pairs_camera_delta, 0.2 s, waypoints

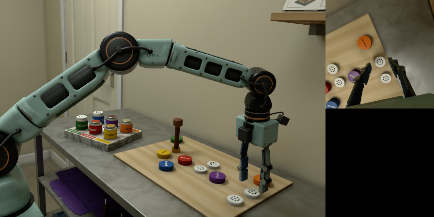R 255 199 825, 4 95 31, 51 24 -82, 61. Base. Camera 450, 5 -97 -25

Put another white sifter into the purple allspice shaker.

position x=-1 y=+20 z=+5 rotation rx=-0.1 ry=+0.0 rz=-0.1 | base forward=+1 left=+1 turn_left=+0.0
